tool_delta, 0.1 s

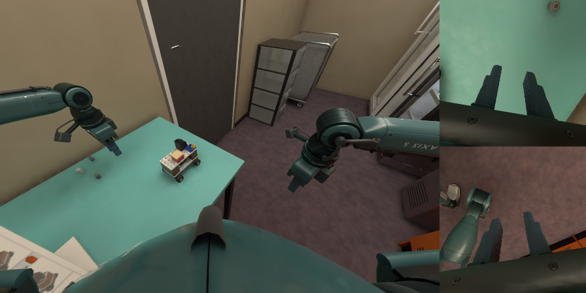R 226 386 222, 1 100 0, 80 -1 60, 30. L -387 393 367, 1 100 0, -82 0 57, 31. Base. Head -3 46. Camera 499, 0 72 70, 100 0 0

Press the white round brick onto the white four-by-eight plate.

R500500500 L534540512499500500500 B500500500
